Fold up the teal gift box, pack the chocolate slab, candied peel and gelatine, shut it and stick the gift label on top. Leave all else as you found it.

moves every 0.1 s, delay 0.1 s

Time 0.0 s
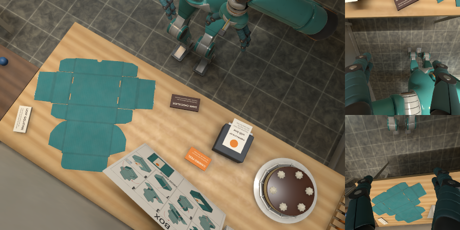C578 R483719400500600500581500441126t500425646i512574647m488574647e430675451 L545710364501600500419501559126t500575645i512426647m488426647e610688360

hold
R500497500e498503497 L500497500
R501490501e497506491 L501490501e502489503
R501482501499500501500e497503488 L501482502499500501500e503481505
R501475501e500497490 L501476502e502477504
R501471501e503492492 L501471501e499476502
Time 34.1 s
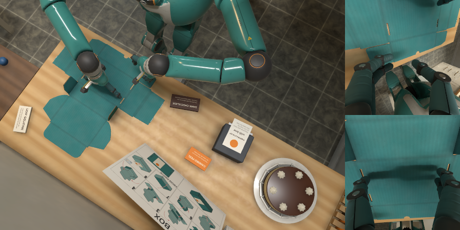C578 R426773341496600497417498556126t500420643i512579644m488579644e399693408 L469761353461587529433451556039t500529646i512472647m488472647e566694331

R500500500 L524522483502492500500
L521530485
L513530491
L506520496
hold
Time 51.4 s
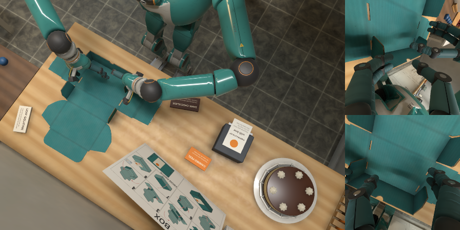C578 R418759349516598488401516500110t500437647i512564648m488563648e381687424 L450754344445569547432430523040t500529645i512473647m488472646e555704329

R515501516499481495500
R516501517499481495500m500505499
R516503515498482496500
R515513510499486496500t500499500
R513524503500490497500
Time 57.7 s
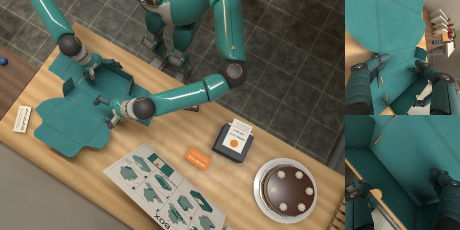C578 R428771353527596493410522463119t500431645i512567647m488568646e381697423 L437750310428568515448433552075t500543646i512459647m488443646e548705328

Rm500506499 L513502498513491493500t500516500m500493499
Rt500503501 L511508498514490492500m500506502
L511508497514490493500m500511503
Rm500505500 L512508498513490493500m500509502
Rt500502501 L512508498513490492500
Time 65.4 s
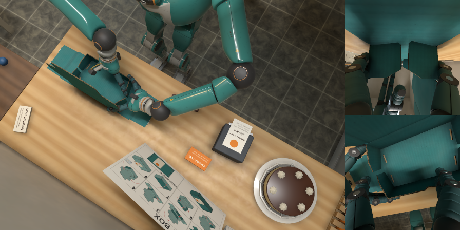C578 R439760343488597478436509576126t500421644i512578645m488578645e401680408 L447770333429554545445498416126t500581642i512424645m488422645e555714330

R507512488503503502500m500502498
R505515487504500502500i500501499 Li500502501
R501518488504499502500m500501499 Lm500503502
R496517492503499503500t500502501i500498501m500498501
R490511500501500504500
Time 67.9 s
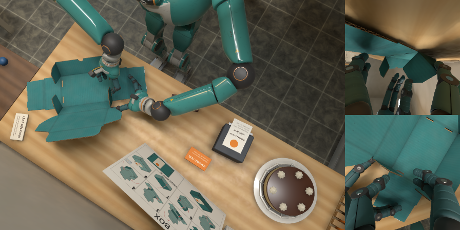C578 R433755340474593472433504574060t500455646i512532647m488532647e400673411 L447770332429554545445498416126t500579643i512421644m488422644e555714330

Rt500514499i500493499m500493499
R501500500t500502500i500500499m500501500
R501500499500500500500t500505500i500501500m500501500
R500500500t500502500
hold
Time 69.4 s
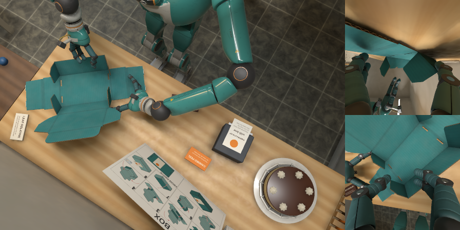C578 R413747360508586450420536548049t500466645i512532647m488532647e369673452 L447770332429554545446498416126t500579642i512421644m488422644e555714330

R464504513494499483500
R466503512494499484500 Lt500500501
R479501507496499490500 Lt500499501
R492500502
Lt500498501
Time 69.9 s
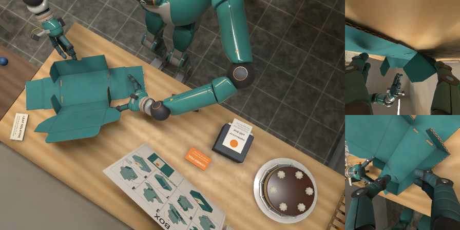C578 R398748366529576442431559542049t500466645i512532647m488532647e364681468 L447770333429554545445498416126t500579643i512421644m488422644e555714330

hold
hold
Lt500499501
R499499503501496502500t500492500i500509500m500509500 L507500503t500492502i500508502m500509502
R496497509502489504500t500484500i500517500m500517500 L519501508t500488502i500512503m500513503
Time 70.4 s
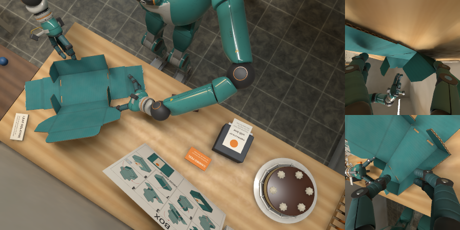C578 R397748366530577443429558541051t500465646i512533647m488533647e364681468 L448770333429554545445498416126t500576645i512423644m488423645e556713330

R494495514503484506500t500476500i500524500m500524500 L524498512498501499500i500510502m500511502
R493495516504482507500t500474500i500527500m500527500 L519493514494503496500t500493500i500512501m500513501
R492495516504482507500t500480500i500521500m500521500 L510487513490505493500t500493499i500512500m500512500e505467497
R492495515504483507500i500512499e501494501 L503483512487506492500t500494500i500512500m500511500
R493495515504483507500t500495499 L499482512485507491500t500494500i500512500m500511500
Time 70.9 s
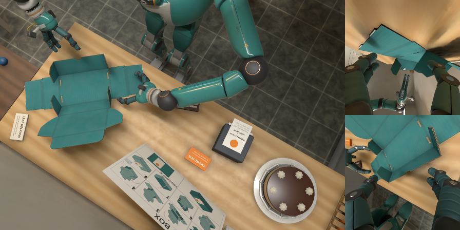C578 R394746375535584459413546520115t500433646i512566647m488566647e363681470 L456765339437566541440491421101t500561646i512442647m488443647e562701330

R494494515504482507500 L498481513484507490500t500494500i500512500m500511500
R494495515504482507500 L498482514485507490500t500493500i500512500m500511500
R493494515504483507500t500499500 L497482513485507490500t500492500i500512500m500511500
R493495515504483507500 L496484513485507490500t500492500i500512500m500512500
R493495515504483507500 L495487513485507490500t500491500i500512500m500512500
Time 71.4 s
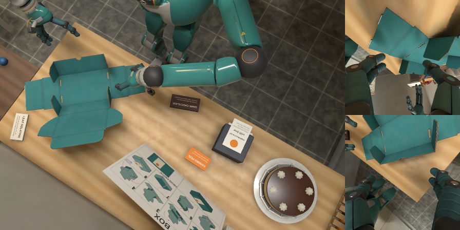C578 R390743383534591477406533493118t500432645i512567647m488567647e364679470 L455756346454585525428481433075t500551646i512459647m488459647e553683329

R494495515504483507500 L493489514485507490500t500491500i500512500m500512500
R494495515504483507500 L492491514485507490500t500491500i500512500m500512500
R495496511503486506500 L490493514485506491500t500491500i500505500m500505500
R497498505 L488495515485507491500t500489500i500505500m500506500
L487498515485507490500t500488500i500503500
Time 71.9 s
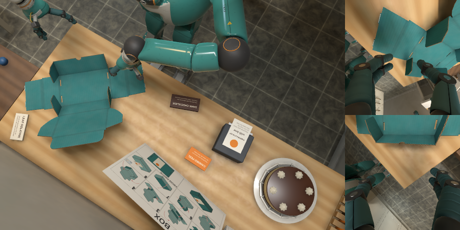C578 R388741390528596491408524470118t500431645i512567647m488567647e364677469 L451752353472596503417477449048t500538646i512472647m488472647e536673330

L485500515485507490500t500495500i500501500m500502500
L484501515485506490500t500492498i500508498m500508498
L484501515485506491500t500496500i500501500m500501500
L485501516485507491500t500490497i500506498m500507498
L485501515484507490500t500482494i500512496m500511496e451488525
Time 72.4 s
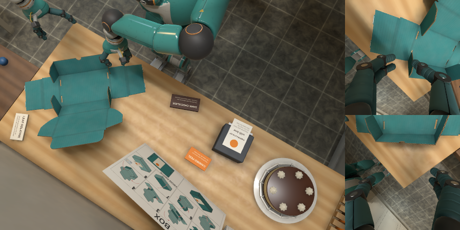C578 R388741390528596491408524471118t500431645i512567647m488567647e364677469 L443752360488597478408481467032t500526645i512477646m488478646e510667338

L484502515484507490500t500500501i500498500m500497500e451490529
L484502515485507491500t500505502i500495502
L485502515485506491500
L485502515485506491500m500496501
L486507511486506491500
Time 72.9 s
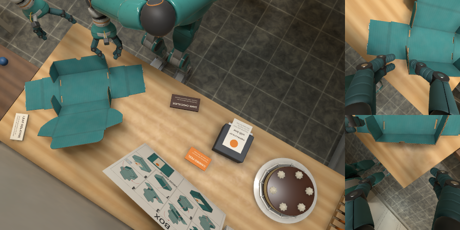C578 R388741390528596491408524471118t500431645i512567647m488567647e364677469 L435753368499587452402490483033t500525645i512476647m488475646e486664355

L489515502489506493500i500499500
L493515497492504496500
L497508497
hold
hold
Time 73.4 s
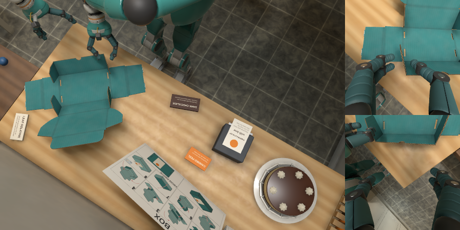C578 R388741390528596491408524471118t500431645i512567647m488567647e364677469 L432757368502581441401495490033t500526645i512475647m488475646e478668362

hold
hold
hold
L501499501
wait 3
L500508495
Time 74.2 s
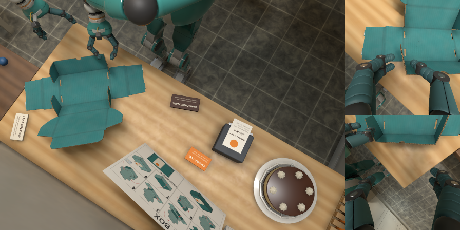C578 R388741390528596491408524471118t500431645i512567647m488567647e364677469 L432757368502581441401495490033t500526645i512475647m488475646e478668362

L499516490501499500500
L499519488
L499517488500499500500
L500511493500499500500
hold
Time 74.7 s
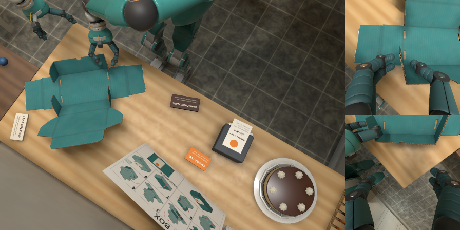C578 R388741390528596491408524471118t500431645i512567647m488567647e364677469 L432765363504581442401496488034t500526645i512475647m488475646e478674360

hold
Lt500496500i500504500m500503500
Li500505500m500504500
Lt500496500i500505500m500504500
Lt500496500i500505500m500504500
Lt500496500i500505500m500504500
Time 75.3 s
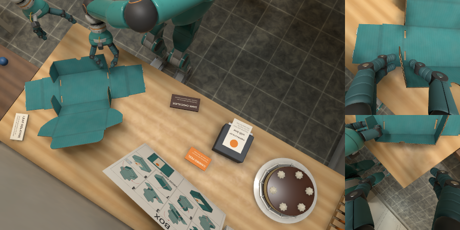C578 R388741390528596491408524471118t500431645i512567647m488567647e364677469 L432765363503581442401495488026t500522645i512480647m488479646e478674360

Lt500496500i500505500m500504500
Lt500496500i500505500m500504500
Lt500496500i500505500m500504500
Lt500496500i500505500m500504500
Lt500496500i500505500m500504500
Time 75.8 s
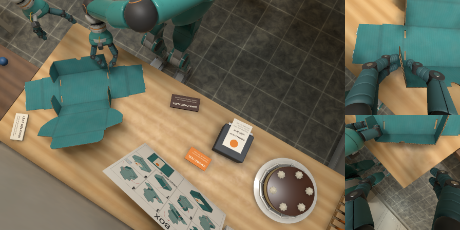C578 R388741390528596491408524471118t500431645i512567647m488567647e364677469 L432765363503581442401495488013t500516645i512487647m488484646e478674360

Lt500496500i500505500m500504500
Lt500496500i500505500m500504500
Lt500496500i500505500m500504500
Lt500501500i500501499m500504500
Lt500501500i500500499m500504500
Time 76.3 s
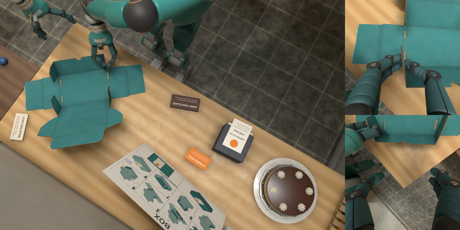C578 R388741390528596491408524471118t500431645i512567647m488567647e364677469 L432765363503581442401495488004t500512646i512492647m488490646e478674360

Lm500504500
Lm500505500
Lt500488495i500509497m500507497
Lt500476487i500518491m500515491
Lt500469480i500525486m500521486
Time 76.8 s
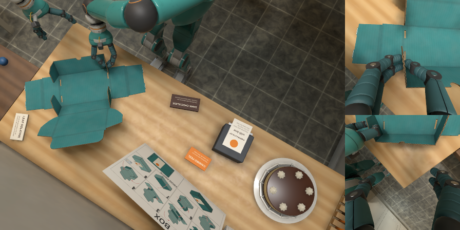C578 R388741390528596491408524471118t500431645i512567647m488567647e364677469 L432765363503581442401495488000t500510645i512493646m488496646e478674360

L501500499500501500500t500471482
L508500497500505500500
L515500495500509500500t500473483m500521488
L519500494500511500500
L520500493500512500500
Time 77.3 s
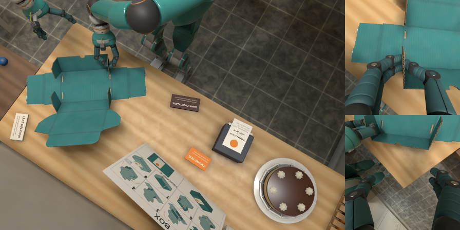C578 R388741390528595491408524471118t500431645i512567647m488567647e364677469 L437765361497581442400496499000t500509644i512494645m488496645e482671356

L520500493500512500500e517488489
L520501493500511500500
L519500492500512500500
L519501491500512500500
L519500491500512500500
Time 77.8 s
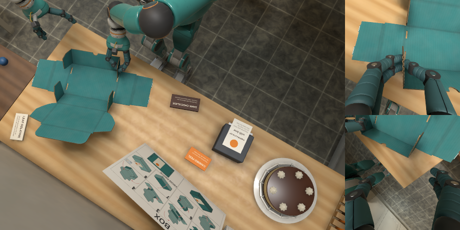C578 R388741390528595491408525471118t500431645i512567647m488567647e364677469 L446765357485581444402495519000t500509644i512494645m488496645e492666349

L519500491500513500500
L518500490500513500500
L518501490500513500500e525493489
L518501489500514500500
L518500489500515500500
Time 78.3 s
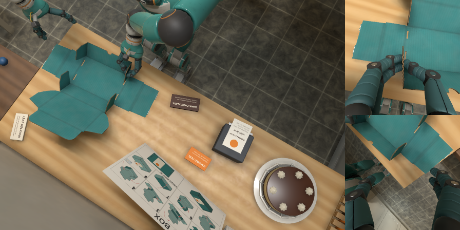C578 R388741390528595491408524471118t500431645i512567647m488567647e364677469 L456766352471581449410495543000t500509644i512494645m488496645e506662342

L517501488500515500500
L515501489500514500500e536500487
L510501493500509500500e525502491
Le510502496
hold
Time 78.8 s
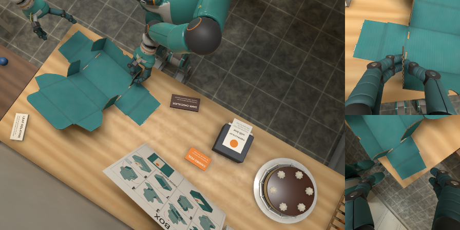C578 R388741390528596491408524471118t500432645i512567647m488567647e364677469 L463766347461581457422495562000t500509644i512494645m488496645e520662336

hold
L498501497504495496500
L497502495509491492500
L495503494511490491500
L495503494512491491500e494494505
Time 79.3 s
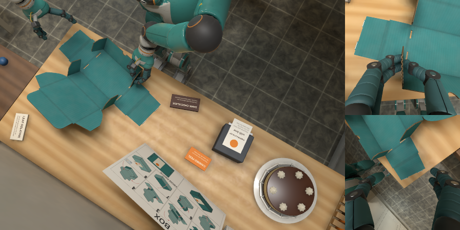C578 R388741390528596491408524471118t500432645i512567647m488567647e364677469 L462766345470587460416496555000t500508644i512494645m488496645e519658339

L495505494513493490500e498501500
L494506493514495490500e498505498
L494507493514497491500e496506498
L494509493514499491500
L494510493514500491500t500474484i500524486
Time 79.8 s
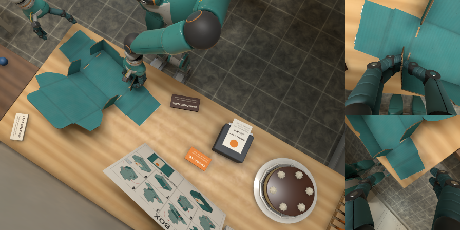C578 R388741390528596491408525471118t500432645i512567647m488567647e364677469 L460768342490598481411500546000t500508643i512494645m488495645e518660338

L495511494515500491500
L496512494515500490500
L496512495513500491500
L498510498508500495500t500473483i500523487m500521489
hold
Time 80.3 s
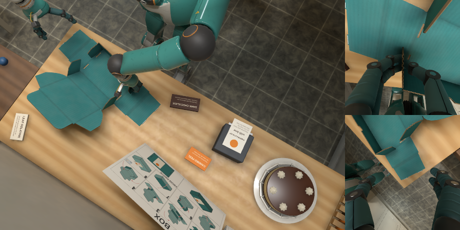C578 R388741390528596491407524471118t500432645i512567647m488567647e364677469 L458770340507600506411503546000t500508643i512494645m488495644e516670335

hold
hold
R519505488e502499486
R538511477e505499471
R546513472500499500500e507501463
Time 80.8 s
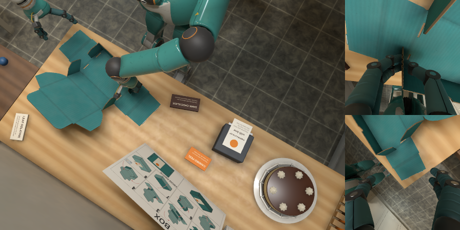C578 R394742387528595491408525471118t500432645i512567647m488567647e365677463 L458770340507599507412503546000t500508643i512494645m488495644e516670335

R545513473
R545514474
R545513473
R544515473500500501500
R541520474e519507460
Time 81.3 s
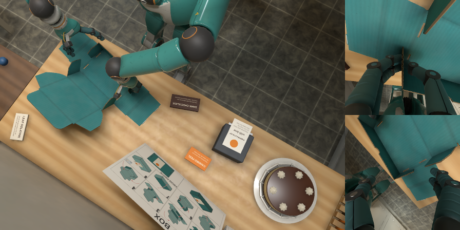C578 R418750372528595491408525470118t500432645i512567647m488567647e371681441 L458770340507599507412503546000t500508643i512494645m488495644e516670335

R533530477e518513465
R524538480e515520472
R512537484e510522481
R502529486e507518489
R496517488e504511493
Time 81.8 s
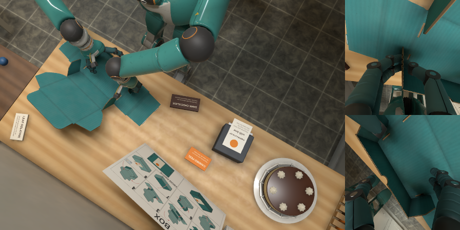C578 R432767362528596492408524470118t500432645i512567647m488567647e379690427 L458770340507600507412503546000t500508643i512494645m488495644e516670335

R494505488e503504496
R494501488e503503496
R494501487e503503496 L499509499501500499500
R498507492t500503501e503505496
R501511497e502505498
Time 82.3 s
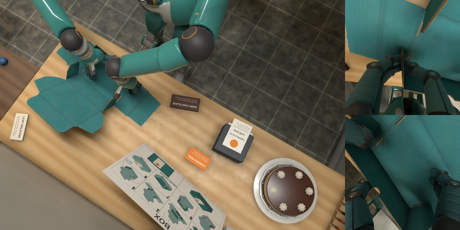C578 R430770357528596492408524469122t500428644i512567647m488567647e380692424 L457770339507599507411503546000t500508643i512493645m488495644e515671335

R501511499500501500500t500506502e501504498
Rt500507502m500499500
hold
Rt500506502m500497501
R498509498t500506502
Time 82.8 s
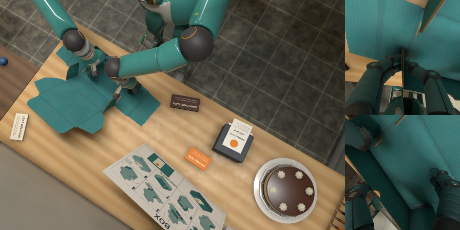C578 R431771357526596490407522469121t500430644i512567647m488569645e381692424 L457770339507599507411503546000t500508643i512494645m488495644e515671335

Rt500506503 L502504500
Rt500507503m500496502 L501499500t500479488i500518491m500516492
L500498501t500492497i500507498m500506498
Rt500509503m500495502 L500498501t500501500i500499500m500499500
Lt500502500i500498500m500498500
